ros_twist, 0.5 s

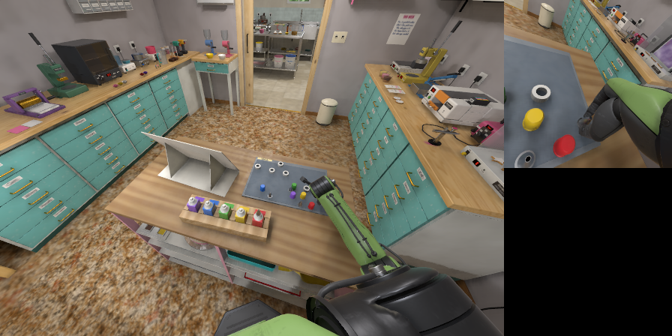R 443 -463 43, 0 0 -100, 29 -96 0, 5, tips 15 32 125, 16 60 126, 7 44 67, -10 41 59. Base. Head -17 46. Camera 127 -25 710, 66 -21 -72, -30 -95 0

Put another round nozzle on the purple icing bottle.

twist: {linear: {x: 0.024, y: 0.108, z: 0.089}, angular: {x: 0.01, y: 0.00, z: 0.40}}
gripper: {position: 0.000}
thumb: {thumb_x: 0.000, thumb_y: 0.000, thumb_z: 0.000}
index: {index_x: 0.000, index_y: 0.000, index_z: 0.000}
middle: {middle_x: 0.000, middle_y: 0.000, middle_z: 0.000}
ring: {ring_x: 0.000, ring_y: 0.000, ring_z: 0.000}
cmd_vel: {linear: {x: 0.000, y: 0.000}, angular: {z: 0.000}}
head: {pan: 0.00, tilt: 0.00}
